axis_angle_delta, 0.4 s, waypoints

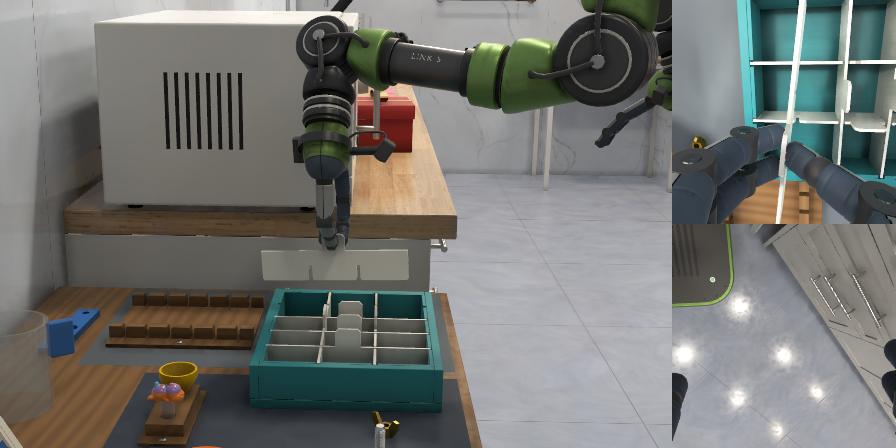R 195 -211 191, 34 3 -94, 94 8 34, 126, tips 0 -75 146, 12 74 147, -12 74 147. L 384 341 143, 2 -12 -99, -51 85 -11, 0, tips 0 7 144, 12 -7 146, -12 -7 146. Base. Camera -370 1245 470, 62 -74 -25, -77 -64 1

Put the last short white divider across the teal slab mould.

right position: 0.0 0.0 0.0; index: 0.0 0.0 0.0; middle: 0.0 0.0 0.0
left position: -2.2 -1.0 -2.2; rotation: 0.01 0.11 0.99 6.5; thumb: 0.0 -1.7 -0.9; index: 0.0 1.6 -0.8; middle: 0.0 1.5 -0.8
base: 0.0 0.0 0.0
